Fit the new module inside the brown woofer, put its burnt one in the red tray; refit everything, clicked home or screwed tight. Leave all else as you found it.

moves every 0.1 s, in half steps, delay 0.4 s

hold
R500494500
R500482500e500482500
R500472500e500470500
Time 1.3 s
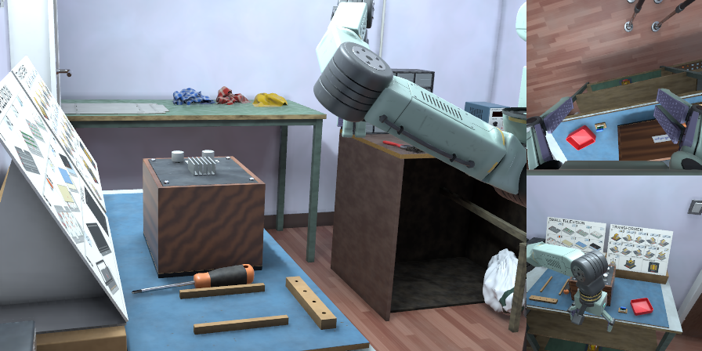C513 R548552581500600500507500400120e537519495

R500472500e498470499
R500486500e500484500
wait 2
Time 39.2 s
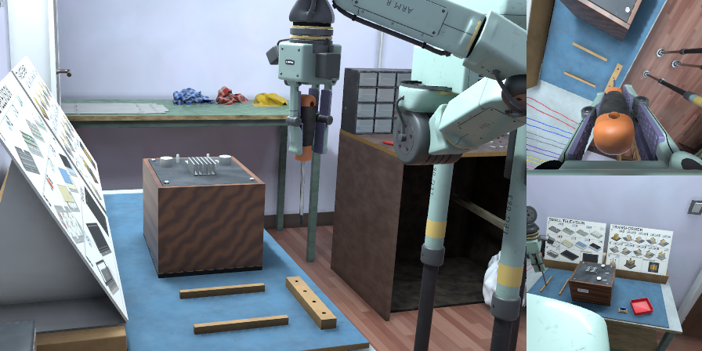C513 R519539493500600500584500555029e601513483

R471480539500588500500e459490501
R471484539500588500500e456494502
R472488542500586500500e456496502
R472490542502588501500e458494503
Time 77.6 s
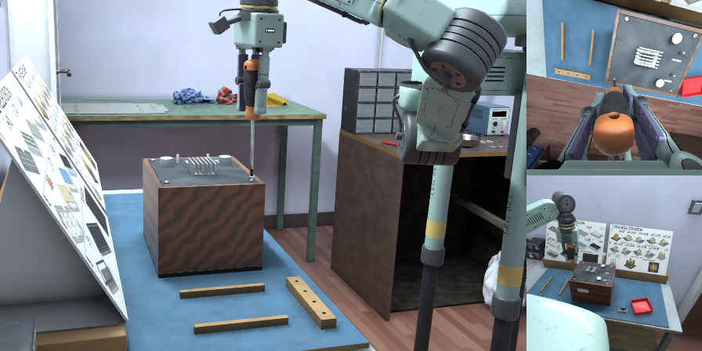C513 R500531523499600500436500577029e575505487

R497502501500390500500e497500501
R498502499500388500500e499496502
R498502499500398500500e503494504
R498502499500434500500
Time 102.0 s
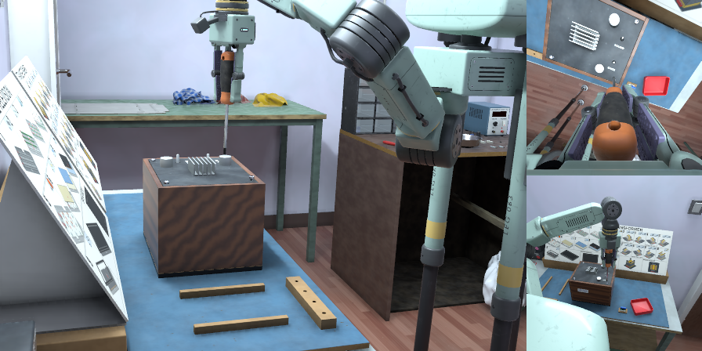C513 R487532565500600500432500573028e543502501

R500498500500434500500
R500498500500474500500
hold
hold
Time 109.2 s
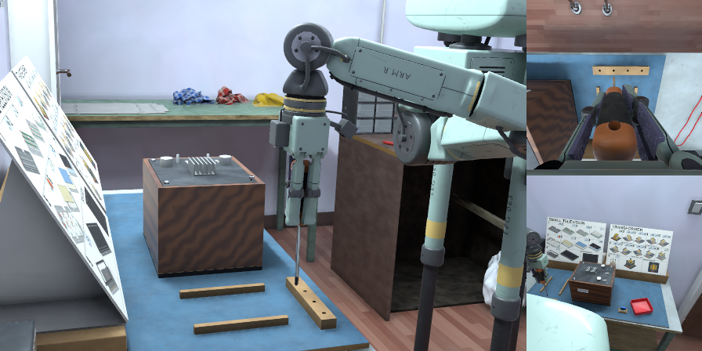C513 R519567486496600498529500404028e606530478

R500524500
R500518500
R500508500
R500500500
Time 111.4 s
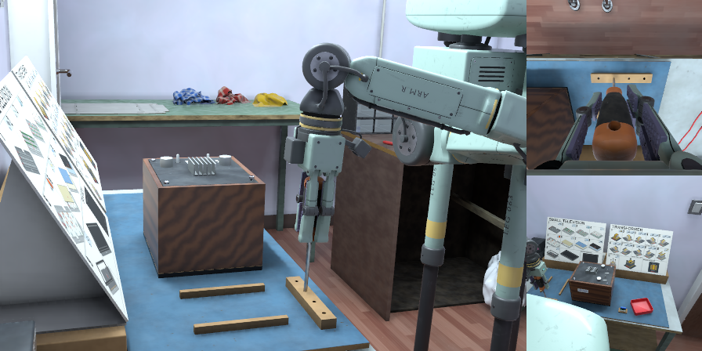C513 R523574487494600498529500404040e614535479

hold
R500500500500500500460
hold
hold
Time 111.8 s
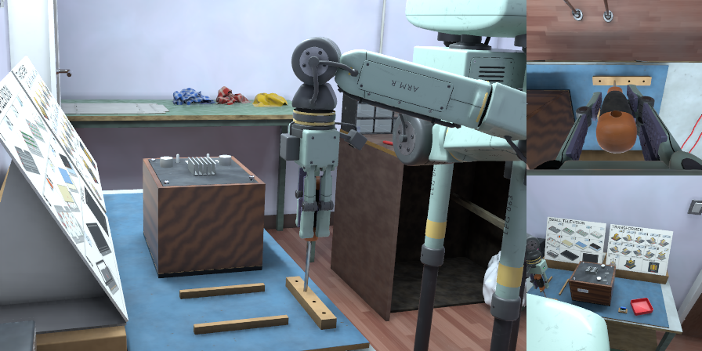C513 R523572488500600501529500404040e610532479

hold
hold
hold
hold
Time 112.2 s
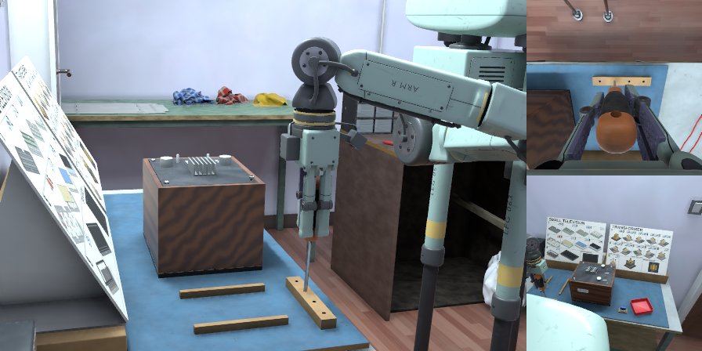C513 R523572488500600501529500404030e610532479

hold
hold
hold
R500478500e506464510
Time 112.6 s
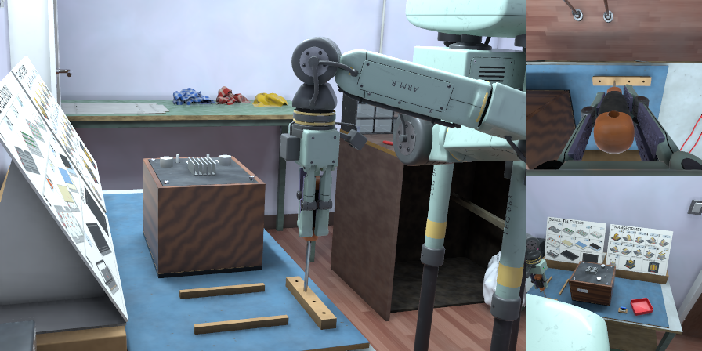C513 R523572487500600501529500404029e610532479

R500454500e506436519
R500442500e502442517
R500446500
R501466498
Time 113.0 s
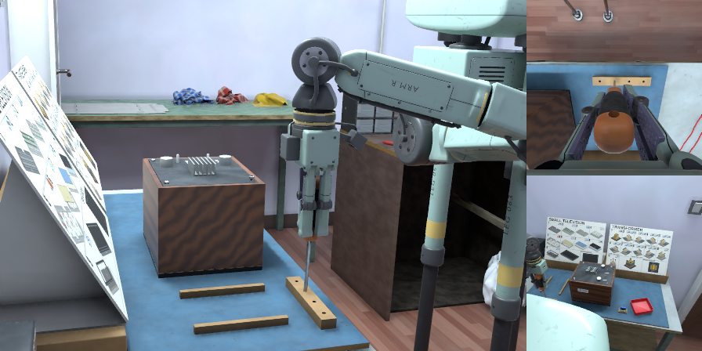C513 R523572488500600501529501404029e610532479

R500488500
hold
hold
R499478502500506500500
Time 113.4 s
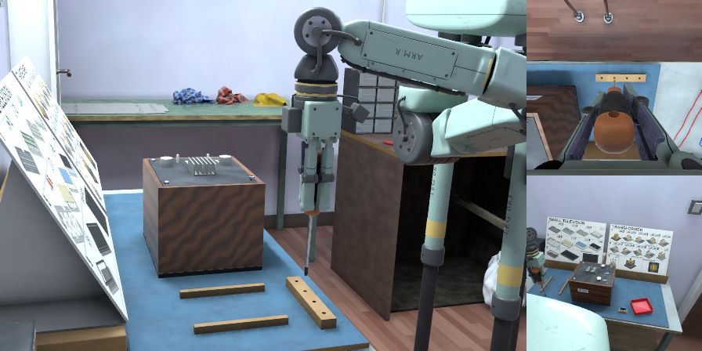C513 R523560487500600501529501404029e610521482

R497452505500512500500
R491426518500516500500
R483416534500520500500
R474416554500524500500
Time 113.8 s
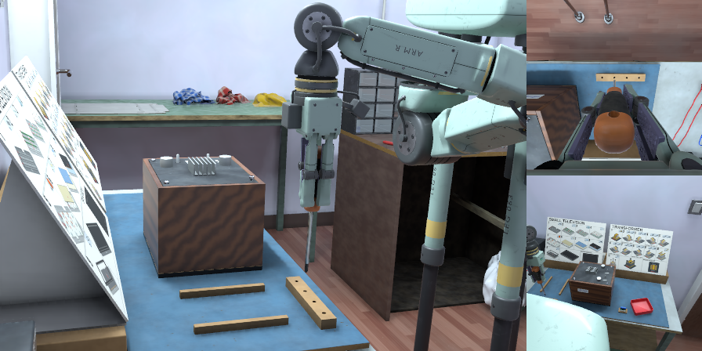C513 R523560487500600501529501404029e610521482

R467424568500524500500e436476498
R461438579500524500500e424486495
R458450586500524500500e420486499
R455460592500526500500e421474509
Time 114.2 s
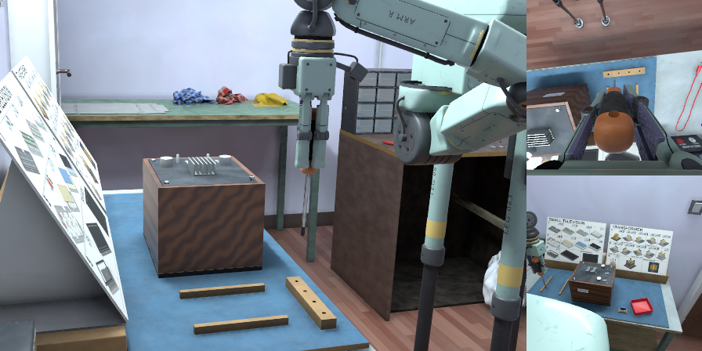C513 R520542495500600500514500401029e603513483

R454468593500524500500e418480510
R452474597502524501500
R452480597502524501500
R451484599500524500500
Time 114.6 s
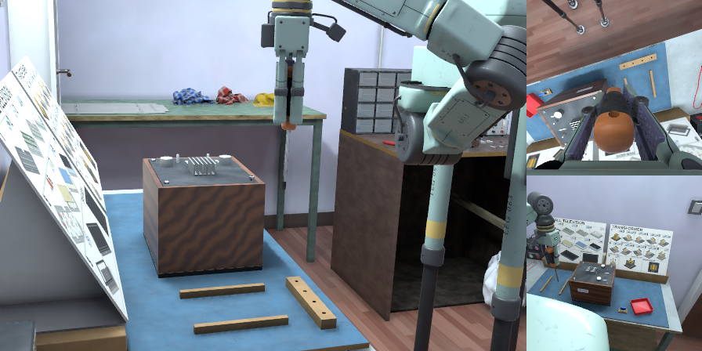C513 R512531510500600500498500400029e590511483

R452488597499524502500e424472535
R452492597502524501500e413490534
R453494600502524501500e400504536
R452498597502524501500
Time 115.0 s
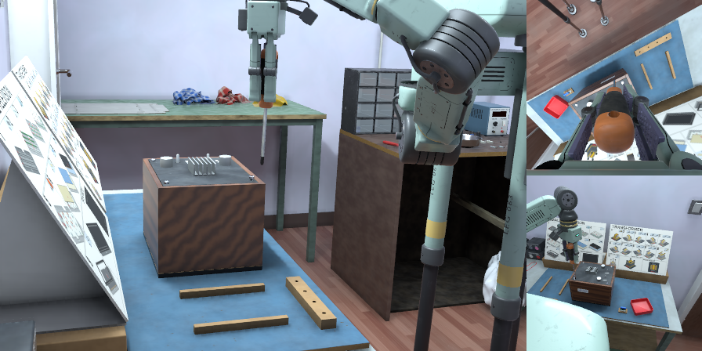C513 R503526531501600500480500402029e573506487

R457502588501522503500
R470514563501518503500
R482522538500512500500
R492518516500506500500
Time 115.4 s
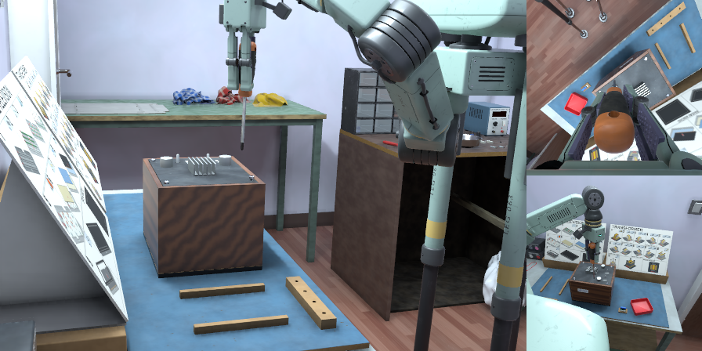C513 R493524552501600500463500407029e553503495

hold
hold
hold
R500508500500516500500
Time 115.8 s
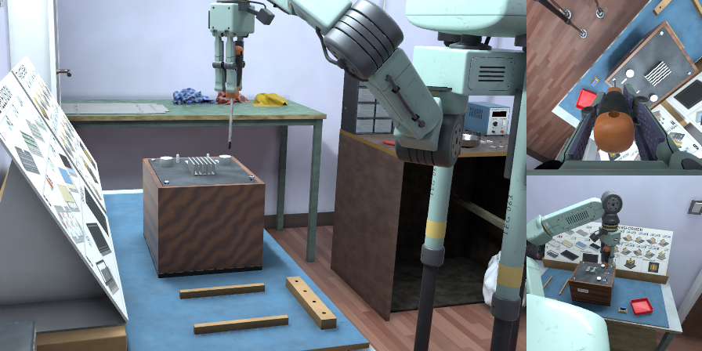C513 R487528565500600499452500412029e541503503

R499518502500528500500
R499520502500522500500
R500516500500500500500e505502496
R500508500500456500500e521480499
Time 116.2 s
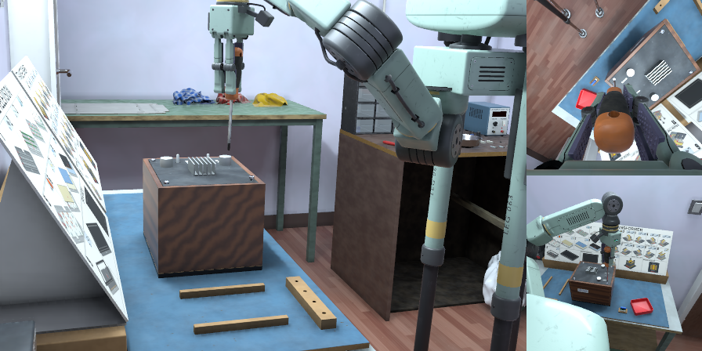C513 R487528565500600500451500413029e541503502

R497504501500414500500e515482501
R497504501500392500500
R497504501500388500500e512488502
R498504499502388501500e503500499
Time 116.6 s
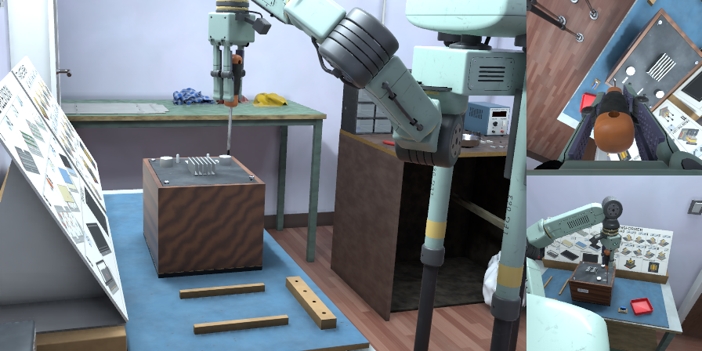C513 R487531565499600500451499413029e541505501

R496504498500386500500e501502498
R496502498500388500500e500498500
R498502499499388502500e498504499
R498502499499390502500e496506498
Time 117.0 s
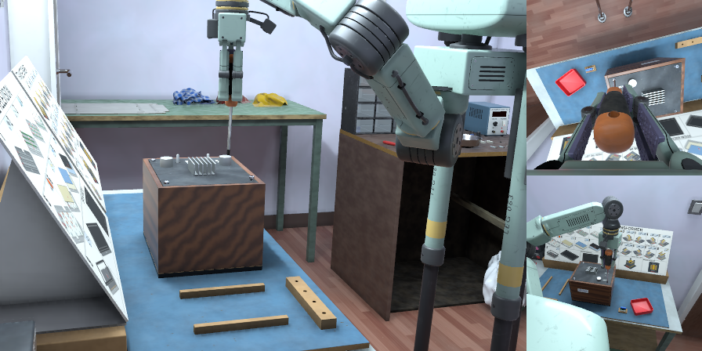C513 R487531565500600499518499402029e543501502

R499502497500390500500e501500498
R499502497500386500500e503498499
R499502497500386500500e501502498
R499502497498390499500e498504499
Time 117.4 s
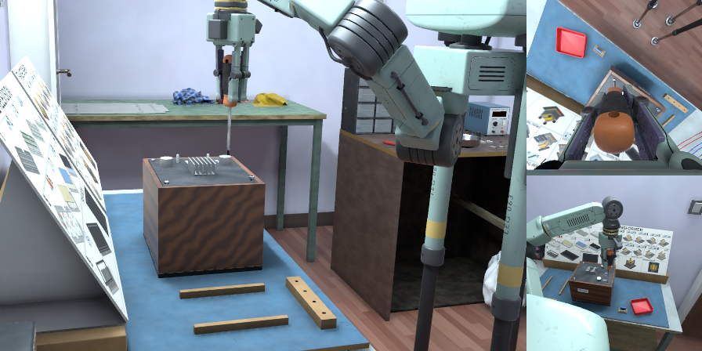C513 R486531565500600500584500446029e542502502

R499502497498390499500e500500500
R501502498497388501500e503498499
R501502498497390501500e501502498
R501502498498390499500e499504497
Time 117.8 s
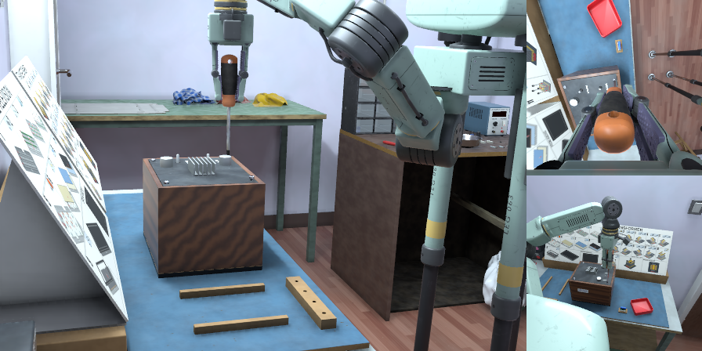C513 R486531565500600501597499525029e543502502

R501502498500388500500e503500499
R503502499500390500500e505496498
R503502499498390499500e504496500
R503502499498390499500e498504499
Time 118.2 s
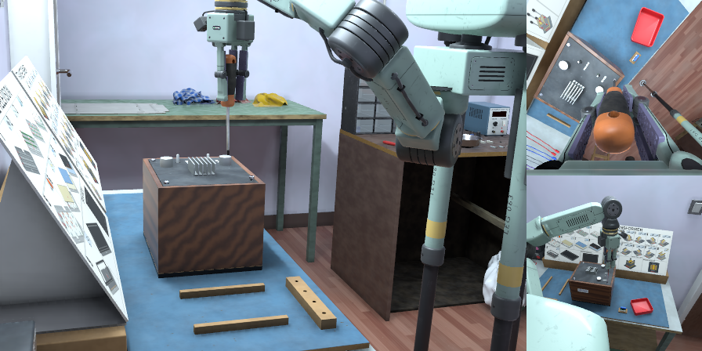C513 R486531565500600500548500588029e543502502

R502502501501390498500e502498501
R502502501501390498500e502496501
R502502501501390498500e496504500
R502502501500390500500e494508499
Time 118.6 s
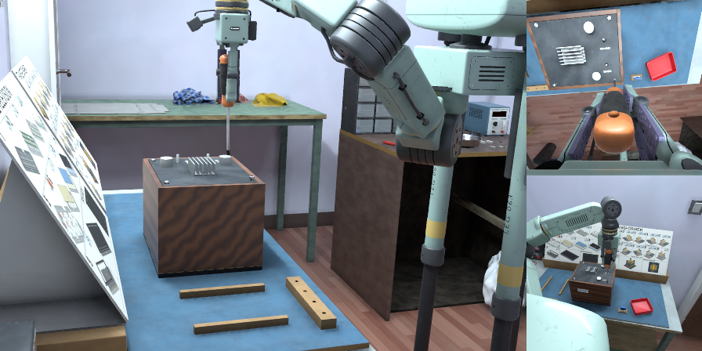C513 R487531564500600500469500595029e543502501

R501502503501390498500e504494502
R499502502501388498500
R499502502501396498500e524468510
R500502500500434500500
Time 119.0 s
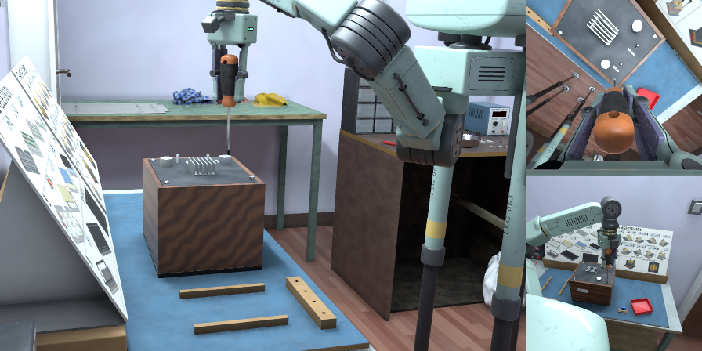C513 R487531564499600500410499543029e543502501

R500502500500476500500
hold
hold
R500496500500512500500
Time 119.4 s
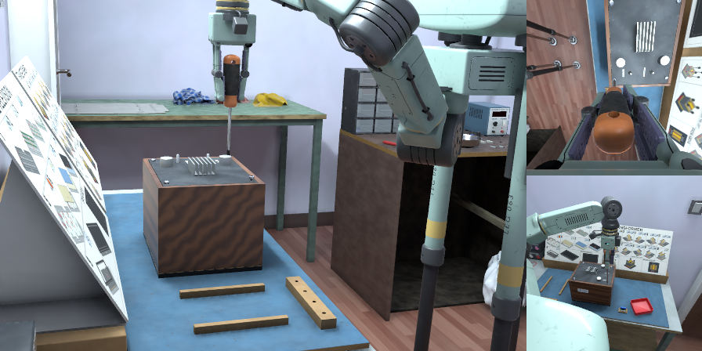C513 R487531565500600500405500469029e547498502

R500492500500526500500
R500492500500558500500e472530492
R500496500500588500500e461546489
R498500499500604500500
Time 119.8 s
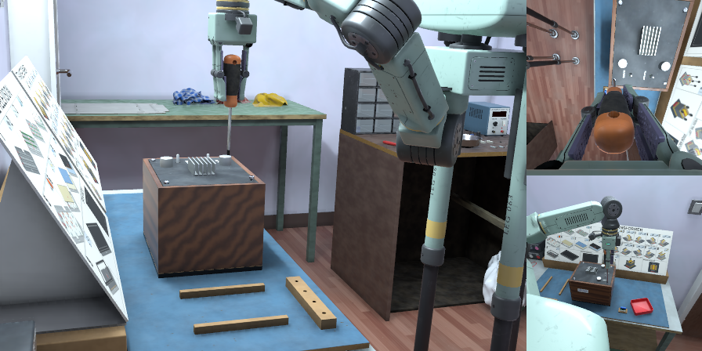C513 R487531565500600500406500465029e547497503

R499500497498606499500
R501498498498604499500
R500500500500604500500e475528501
R498500499500606500500e490512502
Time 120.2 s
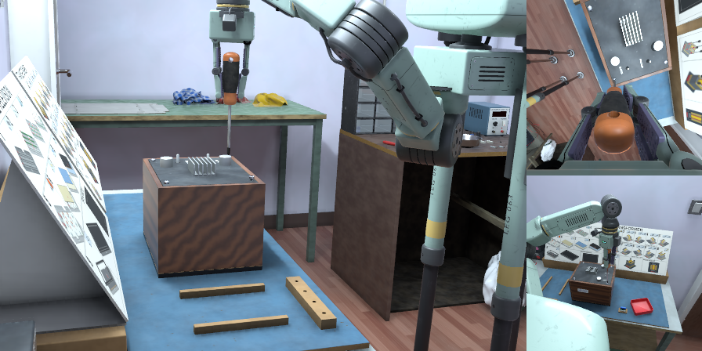C513 R487530565500600501401500513029e543503501

R498500499500604500500e499500502
R500498500500606500500e500498500
R500500500500606500500e500498500
R498500499500604500500e500500500
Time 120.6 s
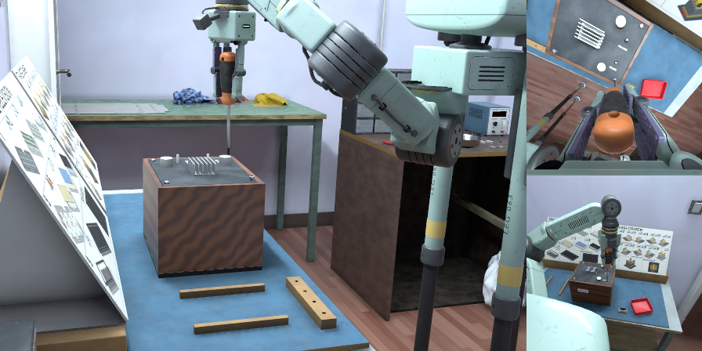C513 R487530564500600500447500585029e535511501

R497500501500606500500e499498502
R499500502500606500500e499498502
R499500502500606500500e502498501
R500500500500604500500e499500502
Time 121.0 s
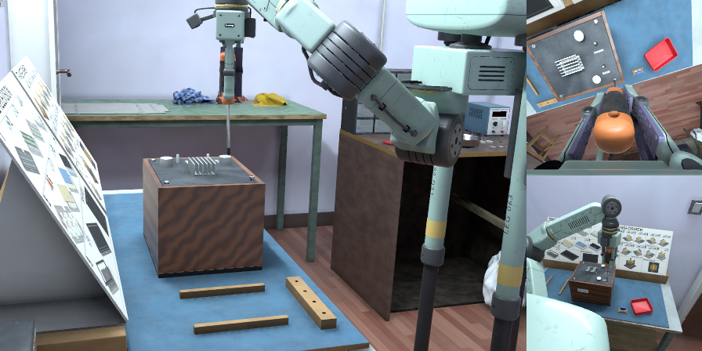C513 R487530564500600500512500599029e535511501

R500498500500604500500e499500502
R499500502500604500500e499498502
R499500502500606500500e499498502
R501500503500604500500e497500501
